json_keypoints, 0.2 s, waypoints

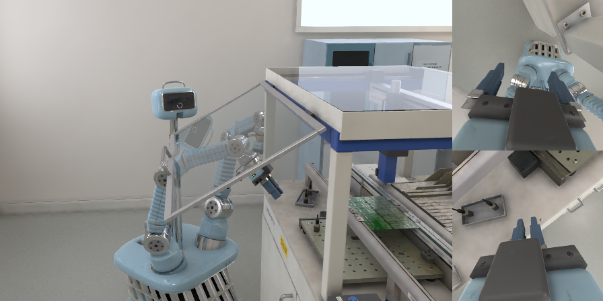R 593 -93 896, 63 23 -74, 28 -96 -5, 15. L 321 203 864, 0 0 -100, 0 -100 0, 94. Camera 1428 -1399 1506, -61 74 -28, 77 63 0
{"right": {"points": [516.4, -120.3, 984.4, 587.7, -76.3, 896.8, 597.4, -110.2, 894.8]}, "left": {"points": [321.1, 202.7, 984.5, 320.8, 145.7, 864.5, 320.8, 259.7, 864.5]}}

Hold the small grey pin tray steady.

{"right": {"points": [517.0, -94.8, 986.2, 598.8, -47.3, 910.3, 610.0, -80.7, 909.6]}, "left": {"points": [321.0, 202.6, 984.5, 320.8, 145.6, 864.5, 320.8, 259.6, 864.5]}}
